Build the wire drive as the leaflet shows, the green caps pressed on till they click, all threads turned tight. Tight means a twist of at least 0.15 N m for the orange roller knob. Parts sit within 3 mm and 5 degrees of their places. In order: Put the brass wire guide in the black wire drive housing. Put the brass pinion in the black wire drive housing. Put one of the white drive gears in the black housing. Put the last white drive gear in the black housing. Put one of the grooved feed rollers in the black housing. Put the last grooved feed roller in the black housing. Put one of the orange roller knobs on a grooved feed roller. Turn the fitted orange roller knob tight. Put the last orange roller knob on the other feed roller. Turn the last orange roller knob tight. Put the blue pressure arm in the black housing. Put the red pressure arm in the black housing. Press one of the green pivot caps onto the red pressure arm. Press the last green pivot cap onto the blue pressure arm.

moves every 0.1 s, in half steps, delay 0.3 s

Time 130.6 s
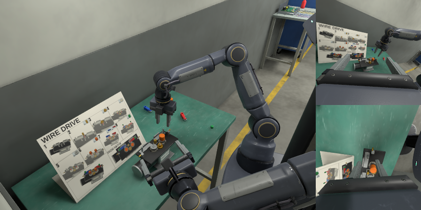C536 R504673453500600500590500457042e579596472 L501630370467521592589474538110e592585322

R518520614500424500500
R517522609500426500500
R517524612501424502500
R519528612501424502500
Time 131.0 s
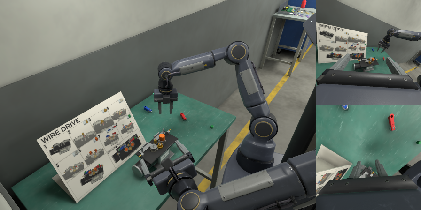C536 R507675477500600500600500506042e584599482 L501630370467521592589474538110e592585322

R519530612502424499500
R519532612502424499500
R517532609501426502500
R518538614501424502500
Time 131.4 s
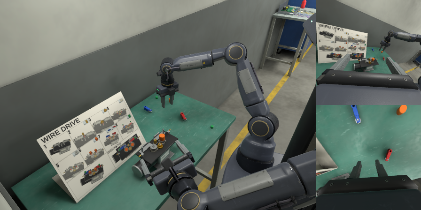C536 R511681503500600500580500560042e587604491 L501630370467521592589474538110e592585322

R517540612501426502500
R514540603500434500500
R514536588500444500500
R513532571501456502500
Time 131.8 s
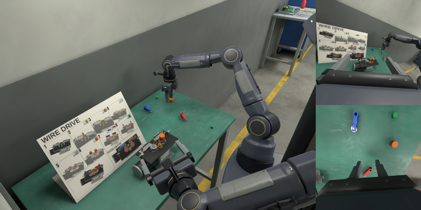C536 R514687523500600500545500590042e587613500 L501630370467521592589474538110e592585322

R508528553501470502500
R507524539501480502500
R504520526500488500500
R503516516502494499500
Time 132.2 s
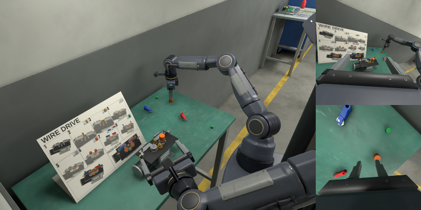C536 R517695543500600499502501600042e585625508 L501630370467522592589474538110e592585322

R502514509
hold
hold
hold
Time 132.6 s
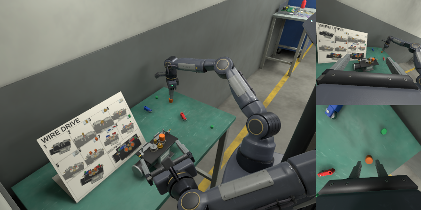C536 R518701551500600499488501599042e583630510 L501630370467521592589474538110e592585322

hold
hold
R500498497
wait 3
R500502497
R500508494
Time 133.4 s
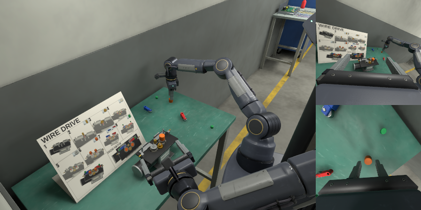C536 R518702552501600500488500599042e583631510 L501630370467521592589474538110e592585322

R502514496
R503516497
R502518499
R502518499500500500466
R502512499
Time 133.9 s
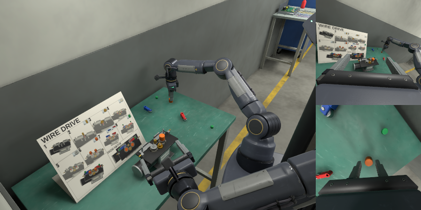C536 R518704551500600500488500599042e583631510 L501630370467521592589474538110e592585322

R502506499
hold
hold
R502498499501500502472
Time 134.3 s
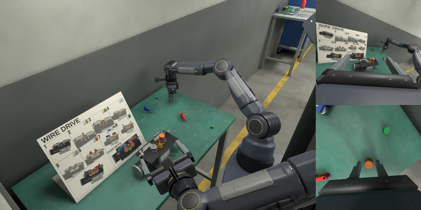C536 R518707551501600500488500599042e583633511 L501630370467521592589474538110e592585322

hold
hold
hold
R500486497
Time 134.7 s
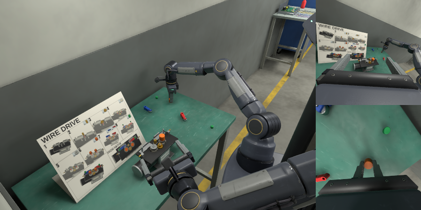C536 R518708551500600500488500599025e583633511 L501630370467521592589474538110e592585322

R499470493500498500500
R497446481500494500500
R494428465500486500500
R489420441500470500500
R485422418499454498500
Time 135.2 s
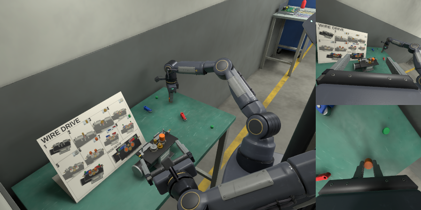C536 R518706551500600500488500599025e584631511 L501630370467522592589474538110e592585322

R481428398499438498500
R479440392500428500500
R479452389498424501500
R479462389497424500500
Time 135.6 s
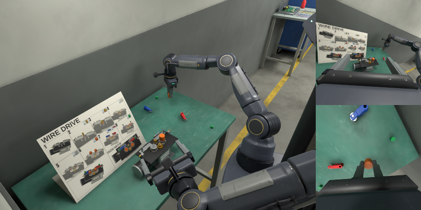C536 R516690540500600500468500595025e586622506 L501630370467521592589474538110e592585322

R479468389499424498500
R479472392500422500500
R480476393500422500500
R480480393500424500500
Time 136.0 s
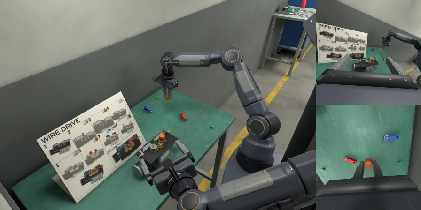C536 R511680518500600500425500566025e588615502 L501630370467521592589474538110e592585322

R479484392500424500500
R480486393500424500500
R482488395499424498500e465500480
R479490392497422500500
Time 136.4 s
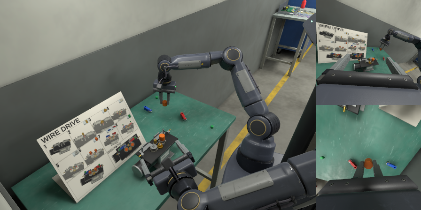C536 R506675496500600501401500516025e585612498 L501630370467521592589474538110e592585322

R479494392498424501500
R480496393500424500500
R480498391500422500500
R478502390500422500500
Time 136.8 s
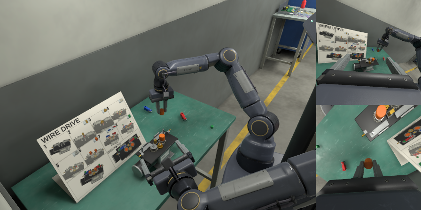C536 R502673473500600500408500462025e577612494 L501630370467521592589474538110e592585322

R480506396498430501500
R482508405498438501500
R487512419498448501500
R488514437500460500500
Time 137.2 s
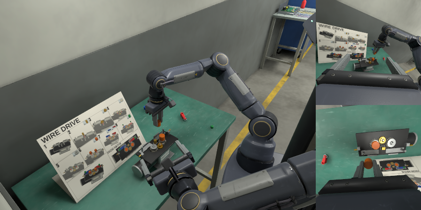C536 R497673451500600500442500419025e566616488 L501630370467521592589474538110e592585322

R492514457500476500500
R496516467500486500500
R499516480
R501514489498498501500
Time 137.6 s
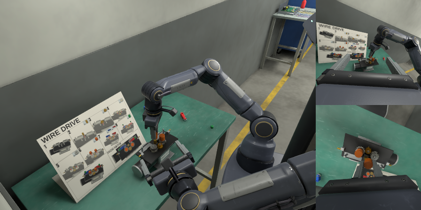C536 R494675435500600500473500404025e556620481 L501630370467521592589474538110e592585322

hold
R503502500
hold
hold
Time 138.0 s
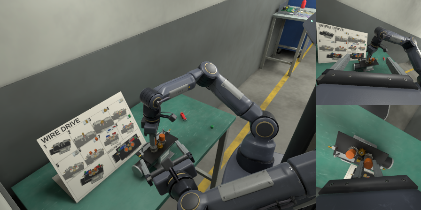C536 R493679429500600500482500402025e553622479 L501630370467521592589474538110e592585322

hold
hold
hold
R503498503
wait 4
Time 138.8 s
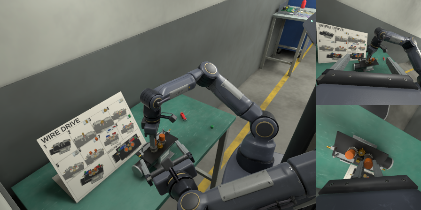C536 R493679429500600499482499402025e553622479 L501630370467521592589474538110e592585322

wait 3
R501502502
R501504502
R501506502
R503508500
R503510500
R503512500
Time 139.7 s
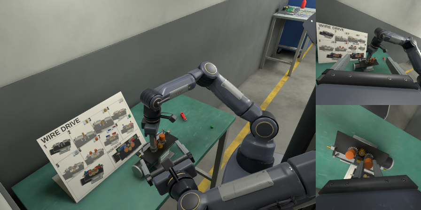C536 R493680429500600499482499402025e553622479 L501630370467521592589474538110e592585322

R501510502
R503506500
R503506500500500500500
hold
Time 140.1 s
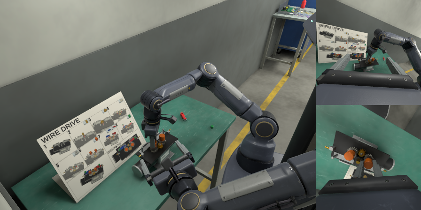C536 R493682429500600500482499402025e553623480 L501630370467521592589474538110e592585322

hold
R503506500500544500500
R503506500500588500500
R503506500500612500500
R503506500500614500500
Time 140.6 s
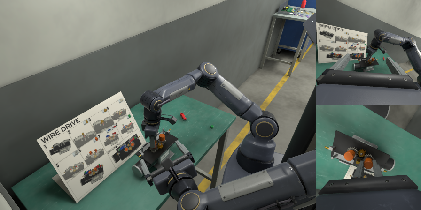C536 R493682429500600500481500402025e553623479 L501630370467521592589474538110e591585322

R503506500500614500500
R503506500500614500500
R503506500499616498500
R503506500499614498500
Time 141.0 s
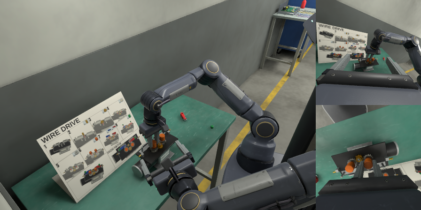C536 R493682429500600500418500443025e555619477 L501630370467521592589474538110e591585322

R503504500500614500500
R503504500500612500500
R503504500500612500500
R503504500500614500500
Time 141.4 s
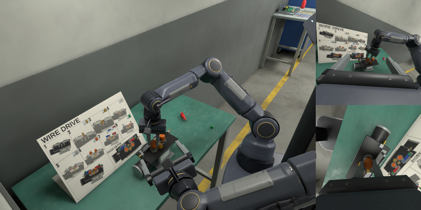C536 R493682429500600500402500520025e556614474 L501630370467521592589474538110e591585322

R503504500500616500500
R503504500500614500500
R503504500500612500500
R503504500500616500500
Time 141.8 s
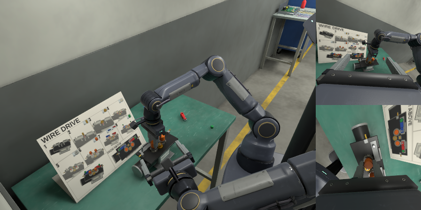C536 R493682429500600500446500584025e558610471 L501630370467521592589474538110e591585322

R503504500500614500500
R503504500500614500500e508482472
R503504500500616500500
R503504500500616500500e504492486
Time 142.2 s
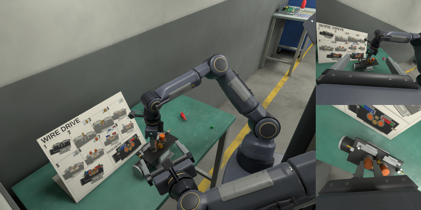C536 R493682429500600500522500598025e560607466 L501630370467521592589474538110e591585322

R503504500500614500500
R503504500500614500500e500502500
R503504500500614500500
R503504500500614500500e498502501
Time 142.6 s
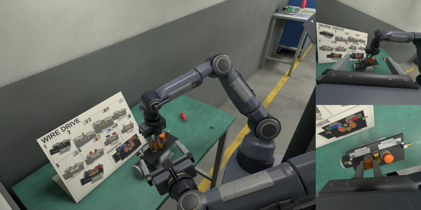C536 R493682429500600500586500552025e561604462 L501630370467521592589474538110e592585322

R503504500500612500500
R503504500500606500510
R503504500500570500508
R503504500500530500500
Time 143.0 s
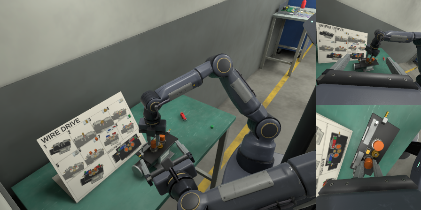C536 R493682429500600500597500475025e561603461 L501630370467521592589474538110e592586322

hold
hold
hold
R503498500498494501500
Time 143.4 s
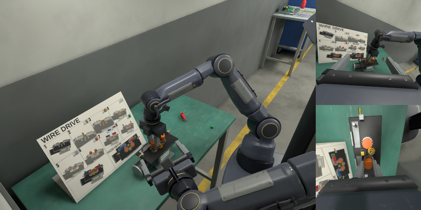C536 R493683429500600500579500439032e562602459 L501630370467521592589474538110e592585322

R503498500498454501500
R501498502500412500500
R503500500500388500500
R503500500500386500500
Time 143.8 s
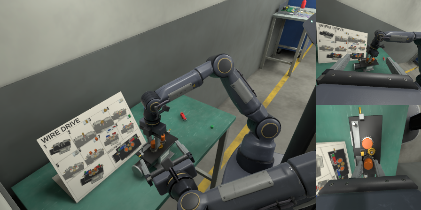C536 R493683429500600500580500440033e562602459 L501630370467521592589474538110e592585322

R503498500501386502500
R500498500501386502500
R503498500500384500500
R503500500500384500500
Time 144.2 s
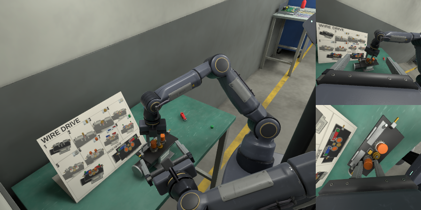C536 R493683429501600500599500516033e560605464 L501630370467521592589474538110e592585322

R503498500500386500500
R503500500500382500500
R501500502500384500500
R501498502500384500500
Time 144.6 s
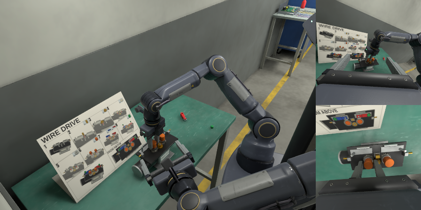C536 R493683429500600500556500583033e559609468 L501630370467521592589474538110e592585322

R503498500500384500500
R503500500500384500500
R503500500500386500500
R503498500499384498500
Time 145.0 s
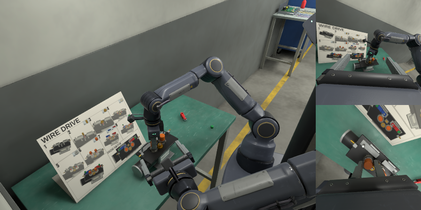C536 R493683429500600500477500597033e557613473 L501630370467521592589474538110e592585322

R503498500499384498500
R500500500500384500500
R500500500500386500500
R503498500500384500500
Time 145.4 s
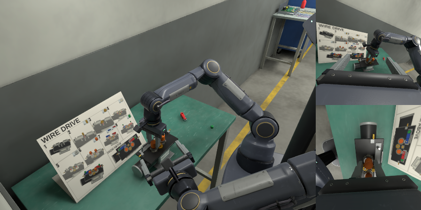C536 R493683429500600500413500549033e555617476 L501630370467521592589474538110e592585322

R503498500500384500500
R503498500498386501500
R503500500500384500500
R501500502500384500500
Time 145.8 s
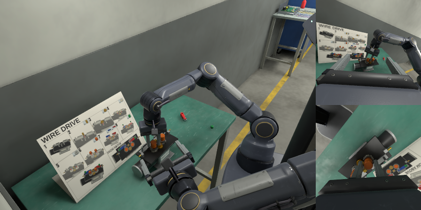C536 R493683429500600500405500470033e553622479 L501630370467521592589474538110e592585322

R502498499500386500500
R503498500500392500500
R503500500500430500500
R503500500
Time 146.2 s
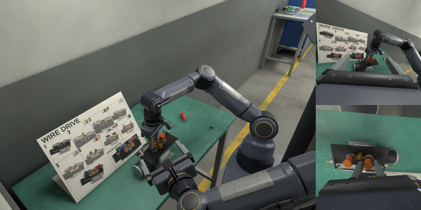C536 R493683429500600500458500409033e552627481 L501630370467521592589474538110e592585322

R503498500500496500500
R503498500500500500467
hold
hold
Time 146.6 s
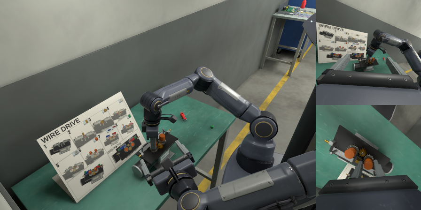C536 R493683429500600500498500400033e551630482 L501630370467521592589474538110e592585322

hold
hold
hold
hold
hold
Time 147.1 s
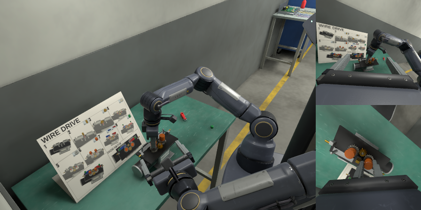C536 R493683429500600500498500400025e551630482 L501630370467521592589474538110e592585322

R500498500500546500500
R500498500500592500500
R501498502501612502500
R501498502501616502500
R501498502500618500500e506482492
R501498502500618500500
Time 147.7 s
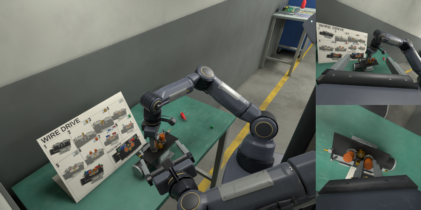C536 R493683429501600500477500403025e551628481 L501630370467521592589474538110e592585322

R501498502500614500500
R501498502502616499500
R503498500502614499500
R503498500500616500500
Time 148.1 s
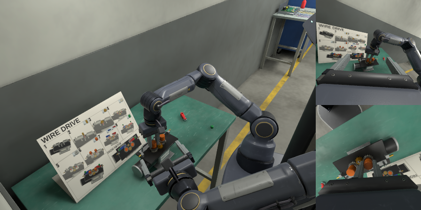C536 R493683429500600500409500459025e553624480 L501630370467521592589474538110e592586322

R503498500500616500500
R504498502500614500500
R504498502500616500500
R504498502500614500500
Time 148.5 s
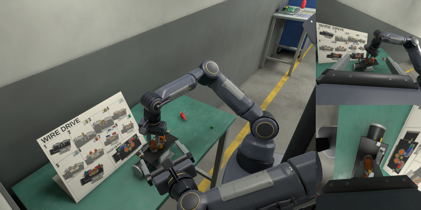C536 R493683429500600500408500540025e555619477 L501630370467521592589474538110e592586322

R503498500500614500500
R503498500500614500500
R503496500500616500500
R503496500500616500500
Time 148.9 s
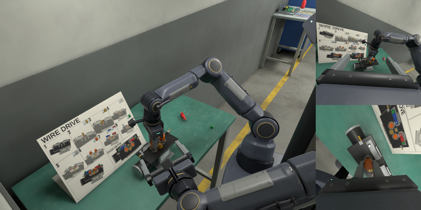C536 R493683429500600500467500594025e557614473 L501630370467521592589474538110e592586322

R503496500500616500500
R504496499500616500500
R504496499500614500500
R504496499500616500500
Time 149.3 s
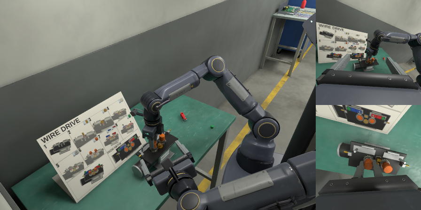C536 R493683429500600500546500589025e559609469 L501630370467521592589474538110e592586322

R503496500500616500500
R503496500500616500500
R502496499498616501500
R502496499498608501510
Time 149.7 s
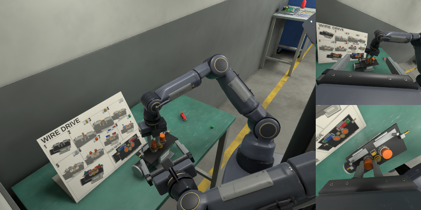C536 R493683430500600500593500536025e560606465 L501630370467521592589474538110e592586322

R502496499500568500508
R502496499500530500500
hold
hold
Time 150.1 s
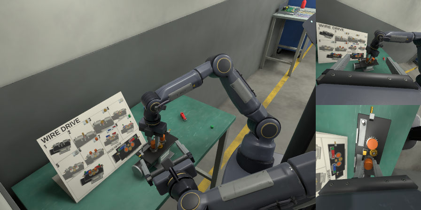C536 R493683429500600500586500449025e562603460 L501630370467521592589474538110e592586322

hold
R503500503500492500500
R503500500500454500500
R503500500500412500500
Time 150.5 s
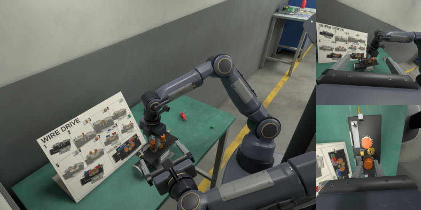C536 R493683429500600500579500438033e562602459 L501630370467521592589474538110e592586322

R501500502500390500500
R503498503500384500500
R503498500498384501500
R503498500498384501500
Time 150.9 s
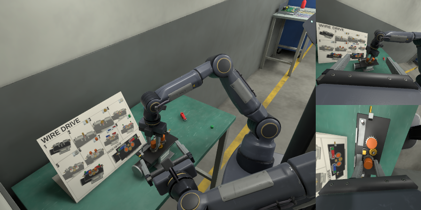C536 R493683429500600500594500465033e561603461 L501630370467521592589474538110e592586322

R503500500500386500500
R503498500500382500500
R503498500500382500500
R501498502500384500500
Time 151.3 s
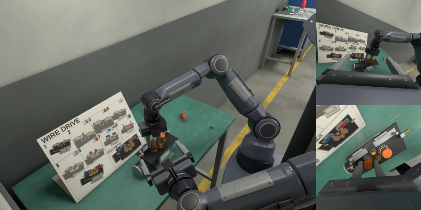C536 R493683429500600500594500535033e560607466 L501630370467521592589474538110e592586322

R501500502500386500500
R503498500498386501500
R503500500498386501500
R503500500500386500500
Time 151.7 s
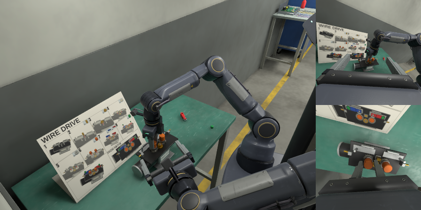C536 R493683429501600500527500596033e558611471 L501630370467521592589474538110e592586322

R502498499500384500500
R502498499500384500500
R501498502498382501500
R503500500500382500500
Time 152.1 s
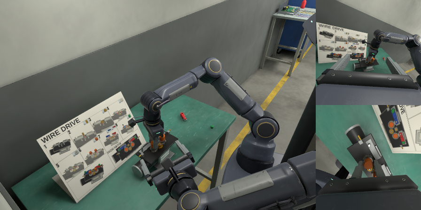C536 R493683429500600500449500586033e556615475 L501630370467521592589474538110e592586322

R503500500500386500500
R503498500500386500500
R501498502500384500500
R503498500500384500500
